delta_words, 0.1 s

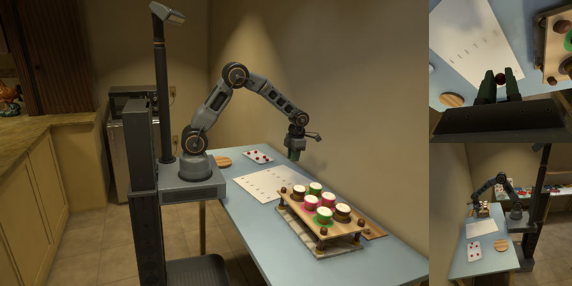R 368 479 1037, 1 100 0, 18 0 -98, 19. Base. Camera 1522, 0 37 93, 100 -1 0

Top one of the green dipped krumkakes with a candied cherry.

R right 13 up 4 near 50 cw 6 close 2 B500500500
